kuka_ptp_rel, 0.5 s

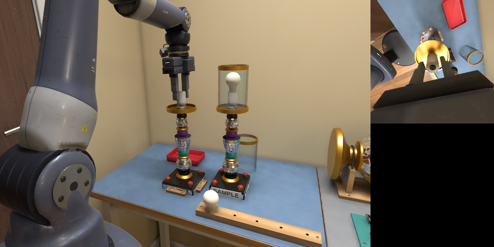R joints -2 27 69 -1 84 100, 529 14 326, 1 -1 -100, 99 -13 1, 41. Torso joints 461. Base. Camera -122 -348 458, 84 45 -29, 46 -89 -4

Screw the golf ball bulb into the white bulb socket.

PTP_REL {A1 0.65, A2 -1.09, A3 -2.86, A4 -0.68, A5 3.84, A6 -4.63}
